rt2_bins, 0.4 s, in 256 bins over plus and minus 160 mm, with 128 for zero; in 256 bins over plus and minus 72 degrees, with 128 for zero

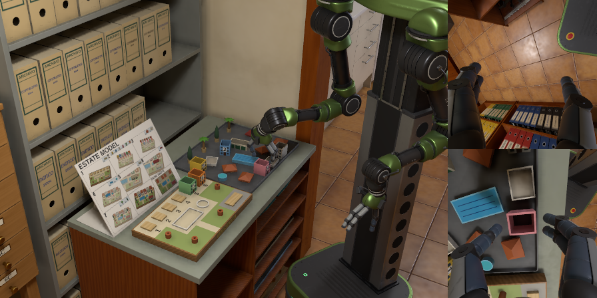R 299 -314 865, -17 -9 -98, -48 88 0, 67, tips 0 -43 145, 12 42 147, -12 42 146. L 235 216 828, 43 0 -90, -90 1 -43, 126, tips 0 75 145, 12 -74 147, -12 -74 147. Base. Camera 1457 1282 2095, -44 -73 -52, -86 52 0

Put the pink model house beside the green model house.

0 129 127 125 127 129 128 119 128 128 128 128 128 128 128 128 128 128 128 128 128 128 128 0 128 128 128 128 128 128 128 128 128 128 128 128
